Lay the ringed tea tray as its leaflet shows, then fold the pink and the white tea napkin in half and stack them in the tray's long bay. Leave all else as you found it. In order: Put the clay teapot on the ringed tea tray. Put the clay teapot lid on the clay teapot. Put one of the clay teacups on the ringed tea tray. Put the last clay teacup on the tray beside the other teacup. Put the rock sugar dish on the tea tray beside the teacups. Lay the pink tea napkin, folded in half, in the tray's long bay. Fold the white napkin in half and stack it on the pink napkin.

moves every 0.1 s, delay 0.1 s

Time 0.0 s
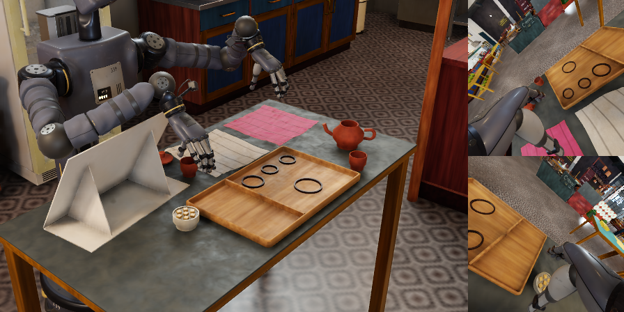C527 R475684603500600500576500435096t515488623i521606624m504606625r487607622l472604602e386664591 L528674708500600500424500565096t515512623i521394624m504394625r488393622l472396602e498672788

hold
R497495500500499500500
R494487501500497500500
R488476502500494500500
R483466503500491500500
R479458503500490499500
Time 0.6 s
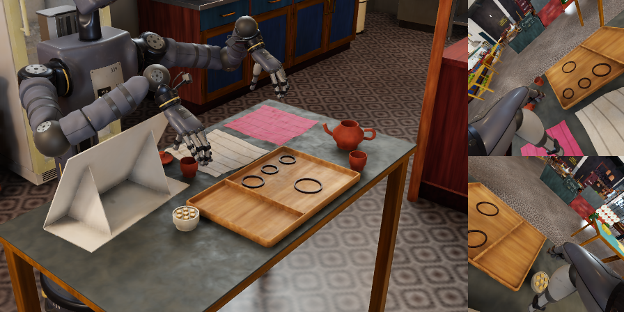C527 R470674604500600500581500441096t515488623i521606624m504606625r487607622l472604602e383660589 L529674708500600500424500565096t515512623i521394624m504394625r488393622l472396602e498672788

R477454503500489499500
R476454503500488500500
R477454504499488500500
R477454505500488500500e489477497
R475455507500487500500e486475497
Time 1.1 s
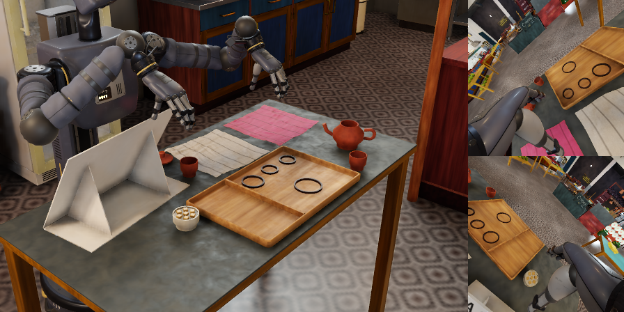C527 R458650606502600499592498460096t515488623i521606624m504606625r487607622l472604602e377649587 L528674708500600500424500565096t515512623i521394624m504394625r488393622l472396602e498672788

R474456509500486499500e483472498
R473457511500485499500e482472499
R472459513500485499500e480473500
R471461516500484499500e485475502
R471464518500484500500e486477503
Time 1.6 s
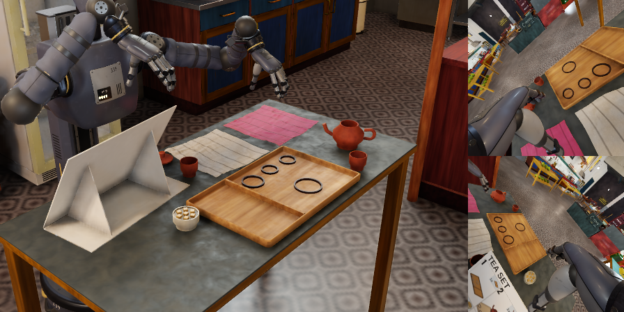C527 R443627613504600499599496487096t515488623i521606624m504606625r487607622l472604602e367635587 L528674708500600500424500565096t515512623i521394624m504394625r488393622l472396602e498673788

R472467518500484500500e486479503
R477474515500487499500
R483483511501491499500
R491491506501495500500
hold
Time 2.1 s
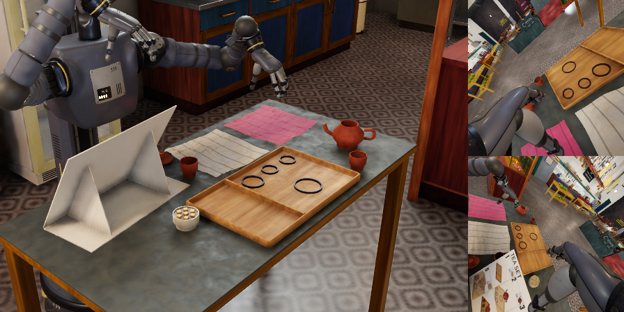C527 R432615620505600500600495508096t515488623i521606624m504606625r487607622l472604602e363628588 L528674708500600500424500565096t515512623i521394624m504394625r488393622l472396602e498672788

R500499501
R500500500500500500500
hold
hold
B504500505
B515500519
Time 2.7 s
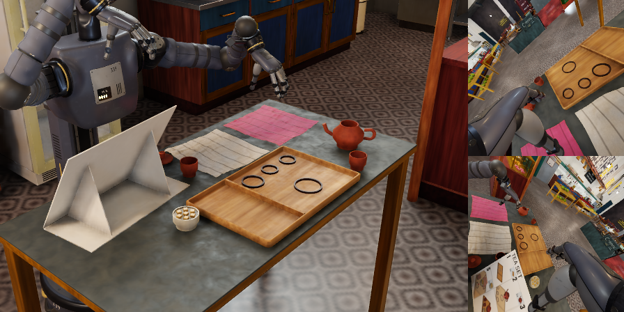C527 R433615620505600500599495509096t515488623i521606624m504606625r487607622l472604602e364628587 L529674708500600500424500565096t515512623i521394624m504394625r488393622l472396602e498672788

R502501500 L501500500 B529501538
R506502499 L504502500 B540502554
B547503562
L502502501 B549503562
B545502556
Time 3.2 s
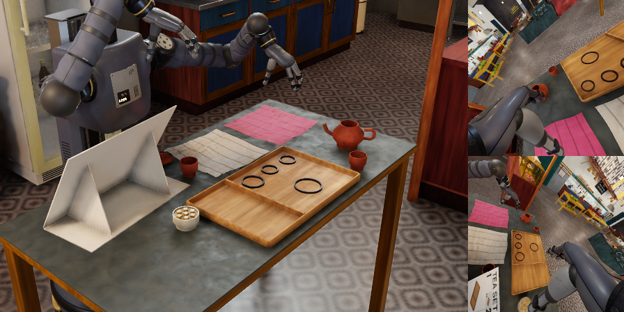C527 R469615621505600501596495528096t515488623i521606624m504606625r487607622l472604602e407628575 L546674726500600500413500549096t515512623i521394624m504394625r488393622l472396602e499672798

B535502545
B523501531
L497498500
R495498500 L497498499
hold
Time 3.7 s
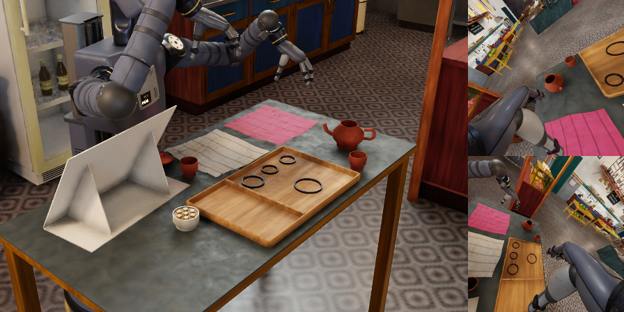C527 R486615624504600502593495537096t515488623i521606624m504606625r487607622l472604602e429628572 L553674735500600500409500541096t515512623i521394624m504394625r488393622l472396602e500672803

hold
hold
hold
hold
hold
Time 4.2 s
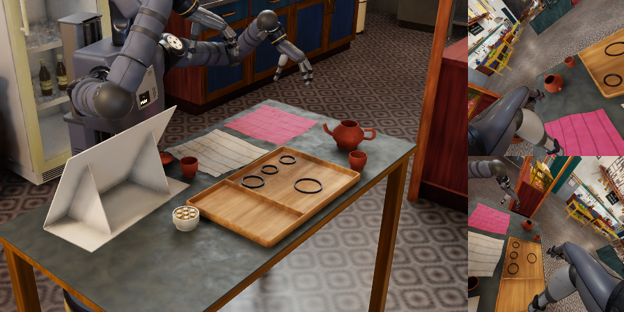C527 R486615623505600502593495537096t515488623i521606624m504606625r487607622l472604602e429628572 L552674735500600500409500541096t515512623i521394624m504394625r488393622l472396602e500672803

hold
hold
L505501498500497500500
L509501496500493500500
L515502493500488500500
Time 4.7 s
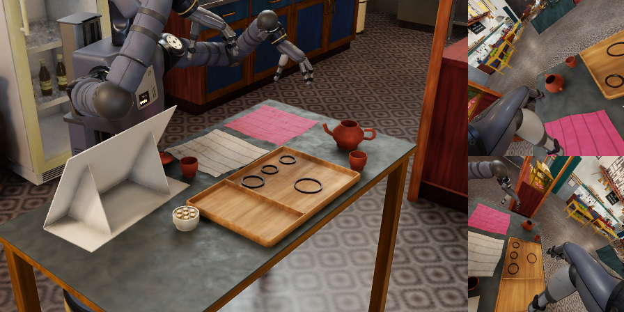C527 R485615623505600502593495537096t515488623i521606624m504606625r487607622l472604602e429628572 L554674734500600500407500536096t515512623i521394624m504394625r488393622l472396602e501673801

L520503491500484500500
L524504489500482500500
L525505488500481500500
L524505488500480500500
L523506488500480500500
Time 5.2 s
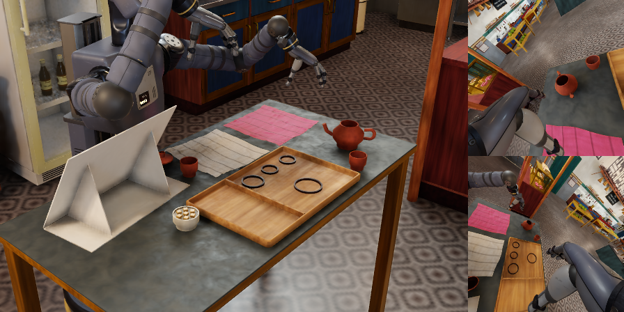C527 R486615623505600502593495537096t515488623i521606624m504606625r487607622l472604602e429628572 L566677728499600500400499503096t515512623i521394624m504394625r487393622l472396602e511675787

L523507487501481499500
L524508487501481499500
L524508487500481500500
L523509487500481500500
L523510487500481499500
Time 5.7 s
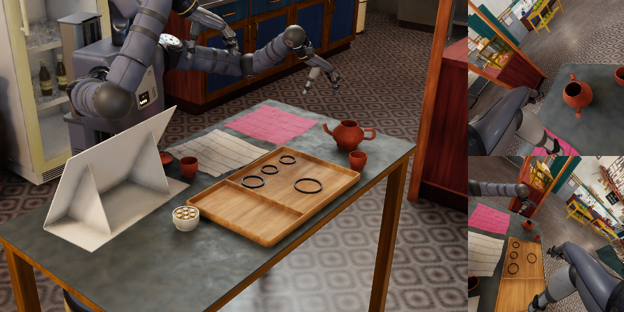C527 R485615623505600502593495537096t515488623i521606624m504606625r487607622l472604602e429628572 L579681721499600500405499468096t515512623i521394624m504394625r488393622l472396602e518675771

L523511487500481499500
L523512487500480499500
L523513486501480500500
L522514486501481500500
L522514485500481499500
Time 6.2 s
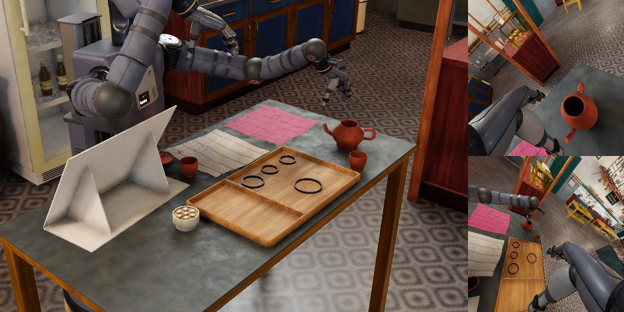C527 R485615623505600502593495537096t515488623i521606624m504606625r487607622l472604602e429628572 L592688714499600500423499436096t515512623i521394624m504394625r488393622l472396602e522672752

L522514486500482499500
L520514487500483499500
L514511490500487499500
L509507493500492499500
L505503497500496499500
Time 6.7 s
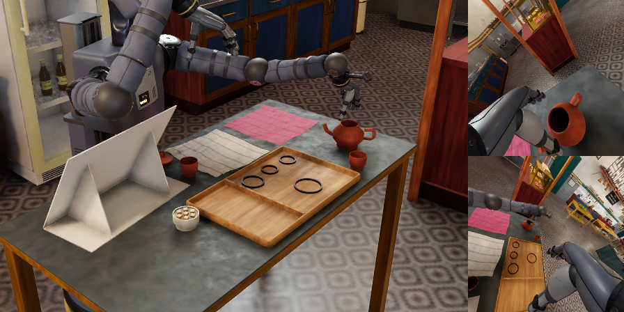C527 R486615623505600502593495537096t515488623i521606624m504606625r487607622l472604602e429628572 L601694708500600500443500418096t515512623i521394624m504394625r488393622l472396602e523666733

hold
hold
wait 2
Lt500503499i500496498m500498499
Lt500511495i500486493m500492496r500495498l500498499
Lt500518489i500481488m500485491r500489494l499493495
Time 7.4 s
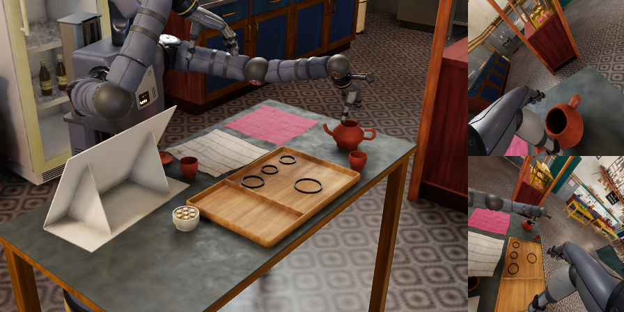C527 R485615623505600502593495537096t515488623i521606624m504606625r487607622l472604602e429628572 L601694708500600500444500417096t515515622i521392623m504391624r487392621l472395602e523665732

Lt500520485i500480486m500484488r500480487l498485488
Lt500514488i500486487m500484487r500484488l498483485
Lm500489491r500491492
Lt500503497i500496496r500494494
Lr500495496l499496495
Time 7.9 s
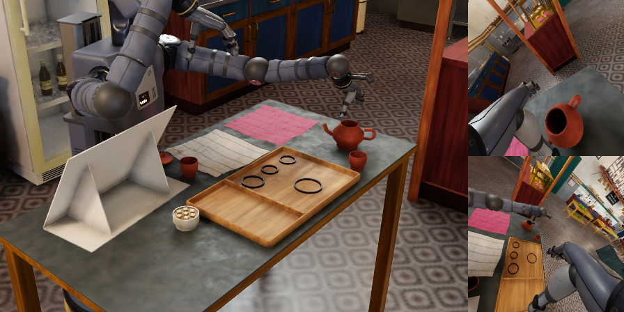C527 R485615623505600502593495537096t515488623i521606624m504606625r487607622l472604602e429628572 L601694708500600500444500417096t515536607i521371607m504370609r487373608l470377586e523665732

L500501500t500497503i500504504m500504504r500504504l502504504
L500506500t500496504m500505504r500505504
L500512500t500496505i500505505m500505505r500506505l502505505
L501520500t500496504i500505504m500505504r500503502
L502525499t500497503i500504503
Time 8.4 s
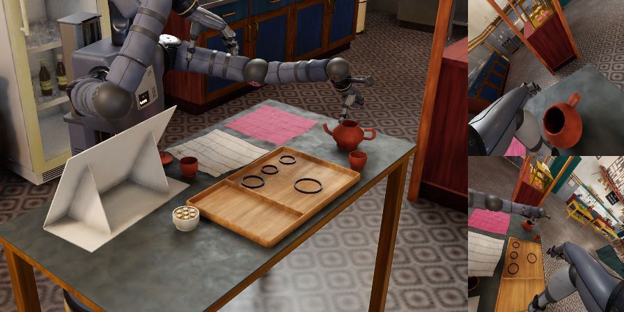C527 R485615623505600502593495537096t515488623i521606624m504606625r487607622l472604602e429628572 L601699708500600500444500417096t515531612i521376612m504375614r487376611l472384593e522668732

L502527499t500497501i500502501m500501500
L501526499t500496501i500505502m500502500
L501521500t500499500i500501500m500501500
L500514500t500496502i500503502m500502501
L500507500t500489506i500506503m500504502
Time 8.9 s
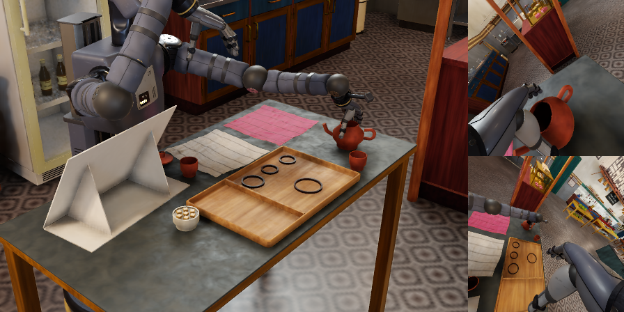C527 R485615623505600502593495537096t515488623i521606624m504606625r487607622l472604602e429628572 L602712707500600500444500417096t515527614i521380615m504379615r487377611l472384594e521673731

Lt500480509i500512505m500507502
Lt500481508i500511504m500506502
Lt500509496i500497500m500500502r500503503l500503503
Lt500516492i500501503m500506506r500512508l500511508
Li500502504m500507507r500512508l500511508
